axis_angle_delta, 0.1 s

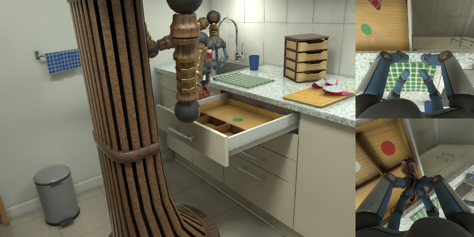R 415 194 980, 19 42 -89, 88 34 35, 8, tips 0 -16 174, 11 1 171, 2 12 172, -12 -3 172. L 638 315 1028, 0 0 -100, -71 71 0, 50, tips 0 35 179, 35 0 179, 0 -35 179, -34 0 179. Base. Camera -528 -1170 1413, 47 81 -35, 84 -53 -8

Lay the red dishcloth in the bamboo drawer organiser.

right position: -2.6 1.7 -1.0; rotation: -0.37 0.23 0.90 7.2; gripper: 0.0; thumb: 0.0 1.9 -1.3; index: -2.4 -0.1 -1.8; middle: -0.2 -2.7 -2.0; ring: 2.7 0.3 -2.0
left position: 0.0 0.0 0.0; thumb: 0.0 0.0 0.0; index: 0.0 0.0 0.0; middle: 0.0 0.0 0.0; ring: 0.0 0.0 0.0
base: 0.0 0.0 0.0
